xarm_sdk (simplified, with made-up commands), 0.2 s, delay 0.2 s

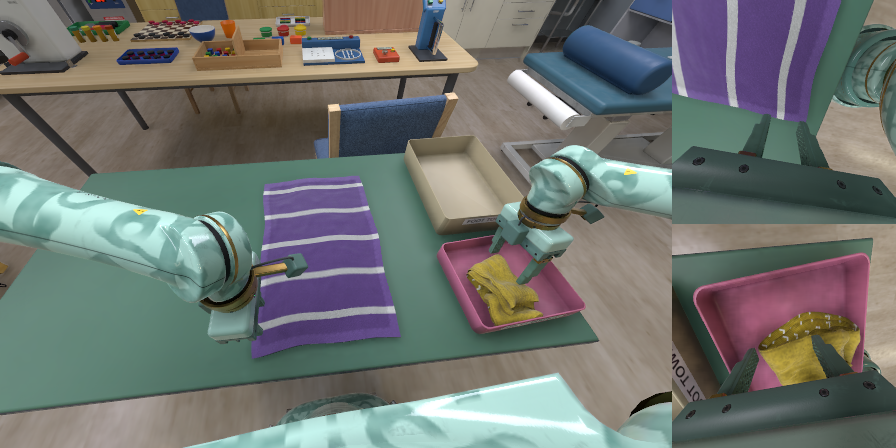R 351 -413 842, -20 -1 -98, -98 -4 20, 75. L 307 101 884, 1 1 -100, -100 5 -1, 37. Base. Head -9 53. Camera 162 -12 1309, 59 -9 -80, -16 -99 0
right.set_servo_cartesian([351.0, -412.9, 842.2, 168.2, 0.0, -87.5])
right.set_gripper_position(578)
left.set_servo_cartesian([307.0, 101.3, 884.3, -179.6, 0.6, -92.8])
left.set_gripper_position(285)
base.move(0.0, 0.0, 0.0)
head.move(-9.0, 53.0)

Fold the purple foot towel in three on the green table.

right.set_servo_cartesian([337.4, -408.9, 829.1, 168.1, 0.1, -87.5])
left.set_servo_cartesian([307.1, 101.4, 884.2, -179.7, 0.5, -92.7])
base.move(0.2, -0.3, 0.0)
